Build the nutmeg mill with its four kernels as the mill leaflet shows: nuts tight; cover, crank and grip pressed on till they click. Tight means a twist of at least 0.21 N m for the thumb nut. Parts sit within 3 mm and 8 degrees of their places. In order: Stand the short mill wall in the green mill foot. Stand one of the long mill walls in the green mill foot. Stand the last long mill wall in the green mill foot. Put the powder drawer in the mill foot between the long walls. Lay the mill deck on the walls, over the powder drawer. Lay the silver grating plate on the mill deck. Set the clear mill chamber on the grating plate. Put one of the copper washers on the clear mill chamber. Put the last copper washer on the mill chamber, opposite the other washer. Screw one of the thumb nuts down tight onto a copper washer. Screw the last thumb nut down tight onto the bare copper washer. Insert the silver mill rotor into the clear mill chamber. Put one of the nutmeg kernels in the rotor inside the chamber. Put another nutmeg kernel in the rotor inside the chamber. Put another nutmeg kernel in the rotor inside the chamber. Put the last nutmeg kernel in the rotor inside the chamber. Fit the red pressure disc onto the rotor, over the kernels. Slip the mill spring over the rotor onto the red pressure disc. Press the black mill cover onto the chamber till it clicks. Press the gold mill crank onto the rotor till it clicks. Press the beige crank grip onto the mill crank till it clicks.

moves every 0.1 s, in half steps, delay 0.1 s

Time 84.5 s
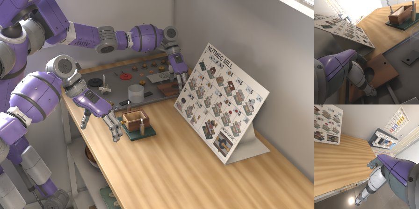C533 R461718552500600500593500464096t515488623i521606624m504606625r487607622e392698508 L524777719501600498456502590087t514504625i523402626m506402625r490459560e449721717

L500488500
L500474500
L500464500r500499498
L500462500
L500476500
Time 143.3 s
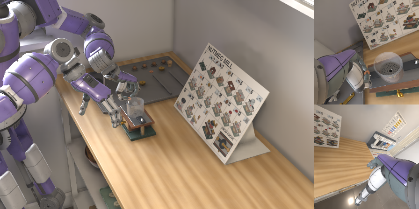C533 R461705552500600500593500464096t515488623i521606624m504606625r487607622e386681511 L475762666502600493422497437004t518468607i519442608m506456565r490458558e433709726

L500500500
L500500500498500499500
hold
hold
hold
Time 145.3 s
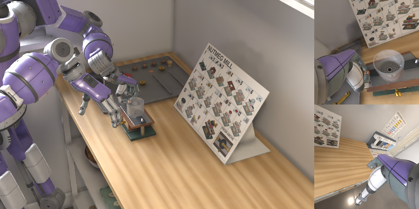C533 R461705552500600500593500464096t515488623i521606624m504606625r487607622e386681511 L475765665503599488422495437004t517468607i518441608m506456564r490458558e432709727

hold
hold
hold
L500502500t500498498i500502499
Lt500501500i500501500
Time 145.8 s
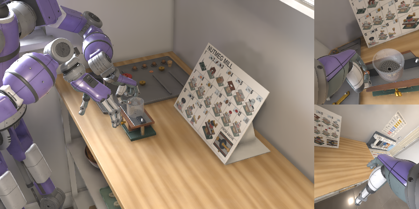C533 R461705552500600500593500464096t515488623i521606624m504606625r487607622e386681511 L475767665503599488422495437004t517468607i518441608m506456564r490458558e432710727

Li500499500
Lt500502500i500498500
Lt500503500i500497500
Lt500506500i499492500m500501504r500501503
Lt500504500m500500506r500501505
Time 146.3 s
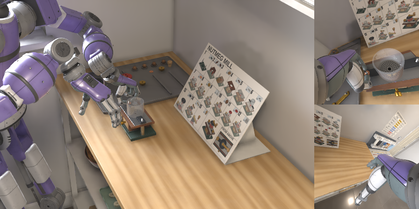C533 R461705552500600500593500464096t515488623i521606624m504606625r487607622e386681511 L475767665503599488422495437008t517471607i518439608m506456564r490458558e432710727

Lm500500506r500502506
Lm500500505r500501505
Lm500500504
hold
hold
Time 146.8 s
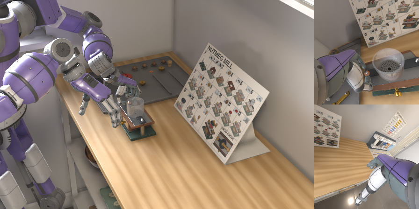C533 R461705552500600500593500464096t515488623i521606624m504606625r487607622e386681511 L475767665503599488422495437014t517474607i517432608m506456574r490460565e432710727

L503476512500498500500t500501500i500499500
L505454530500494502500
L512462565502488501500
L518482599504482501500
L522490616505478503500
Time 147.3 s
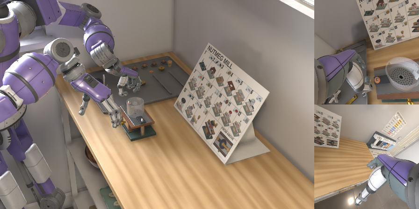C533 R461705552500600500593500464096t515488623i521606624m504606625r487607622e386681511 L476760676503599490427496432016t517475607i517431608m506456574r490460566e431703732

L522492616505476503500t500500499
L523498620504472501500
L523506618504472501500
L523512620505474503500
L522518616505476503500
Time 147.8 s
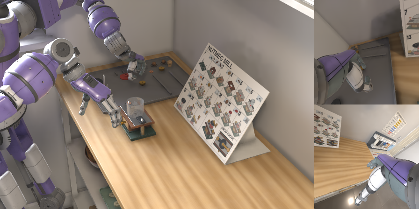C533 R461705552500600500593500464096t515488623i521606624m504606625r487607622e386681511 L483760711503600495447497415016t517475606i517431608m506456574r490460566e425676743

L523522618505478503500
L522526616505480503500
L520530617503480503500
L521530612502482501500
L519530604504484501500
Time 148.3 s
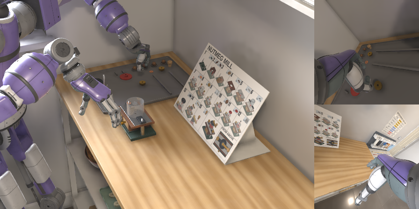C533 R461705552500600500593500464096t515488623i521606624m504606625r487607622e386681511 L489768743501600498464498407016t517475606i517431608m506456574r490460566e425673743

L517530595504486501500
L514526573502490501500
L508518551502492501500
L504508526502496500500
hold
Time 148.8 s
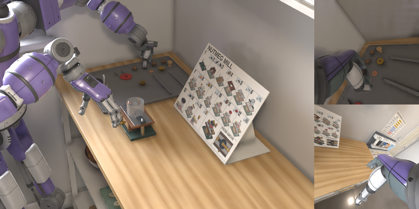C533 R461705552500600500593500464096t515488623i521606624m504606625r487607622e386681511 L492773761499600500473500404016t517475606i517431608m506456574r490460566e425679742

hold
hold
L500502500
hold
hold
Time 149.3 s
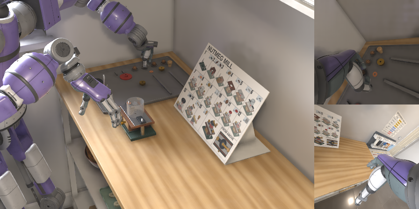C533 R461705552500600500593500464096t515488623i521606624m504606625r487607622e386681511 L492773761500600500473500404016t517475606i517431608m506456574r490460566e425680742

hold
L510520498
L517540496
L515542494e511546485
L509532496
L504526499
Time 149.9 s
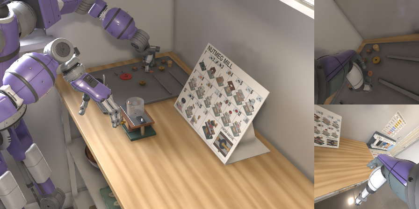C533 R461705552500600500593500464096t515488623i521606624m504606625r487607622e386681511 L495781760500600500473500404016t517475606i517431608m506456574r490460566e427689740

L498526500t500498501i500503500
L501514504t500495501i500505500
L503506503t500496500i500505500
Lt500497500i500505501
L500506500i500505501
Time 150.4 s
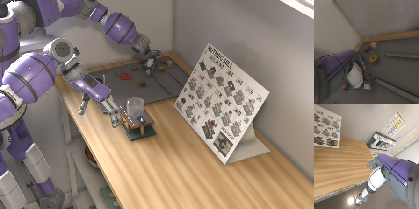C533 R461705552500600500593500464096t515488623i521606624m504606625r487607622e386681511 L495784761500600500473500404009t517471606i518436607m506456574r490460566e427692739

Lt500498500
Lt500497500i500505500
Lt500497500i500505500
Lt500499500i500500501
Lt500499499i500502499
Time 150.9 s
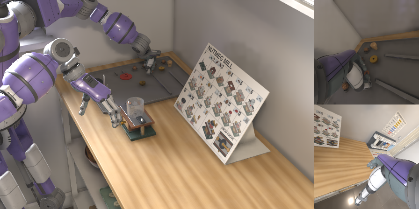C533 R461705552500600500593500464096t515488623i521606624m504606625r487607622e386681511 L495784761500600501473501404005t517468607i518440608m506456574r490460566e427692739

Lt501497498i501503498m500500497r500500497
L499506496
Li501505498m500500497r500500497
Li500505499m500500497r500500497
Lm500500497
L499500496m500500497r500500497
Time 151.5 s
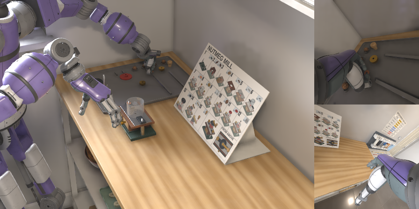C533 R461705552500600500593500464096t515488623i521606624m504606625r487607622e386681511 L495784761500600501473501404004t518468606i518440608m506456569r490459561e427692739

L499494496
L500484498t499497498i501505498m500500497r500499498
L500476500
L500470502t499498499i501504498m500499499r500499499
L499470502t500499499i501503498m500500501r500500501
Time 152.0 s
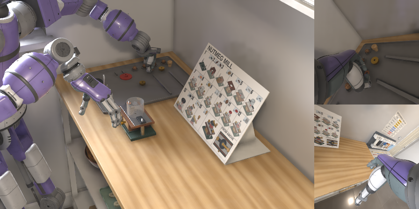C533 R461705552500600500593500464096t515488623i521606624m504606625r487607622e386681511 L495779761500600500473500404004t518468607i518440608m506456565r490458558e426688740

L500480500m500500502
L500494498r500500502
hold
hold
L499488471500508500500
L497476439500516500500
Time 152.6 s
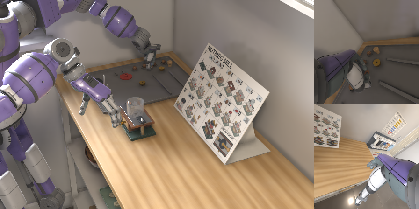C533 R461705552500600500593500464096t515488623i521606624m504606625r487607622e386681511 L495777761500600500473500404004t518468607i519440608m506456567r490458560e426686741

L495466411500522500500
L494460392500526500500
L494458384500530500500
L494458376498532500500t499498499i500504498
L494460376498532500500
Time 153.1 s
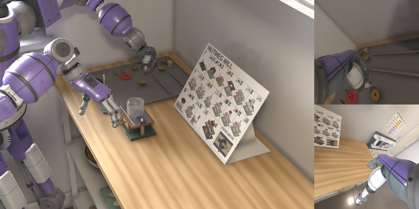C533 R461705552500600500593500464096t515488623i521606624m504606625r487607622e386681511 L494768736501600501453501412004t518468607i519440608m506456567r490458560e425678742

L493462378499534502500t500497498i501505498m500500499r500500499
L494464376500538502500i501505498r500500498
L494466374500540500500m500500498r500499498
L494468376498540500500
L494470376498542500500
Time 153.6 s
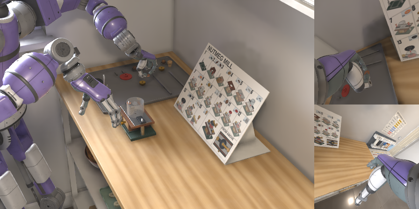C533 R461705552500600500593500464096t515488623i521606624m504606625r487607622e386681511 L492756699500600500424501435004t518468607i518441608m506456565r490458558e429687739

L494476376500546500500
L492480376500550500500e532552461
L493484370498552500500e536550454
L493488372498552500500
L493490372498548500500
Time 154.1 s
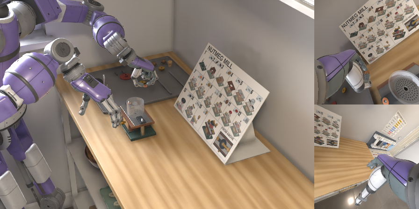C533 R461705552500600500593500464096t515488623i521606624m504606625r487607622e386681511 L491750665500600500403500475004t518468607i518441608m506456565r490457558e438702727

L492498376500542500500
L494524390500536500500
L495550411498530499500
L497560445498518499500
L499554478e497518486
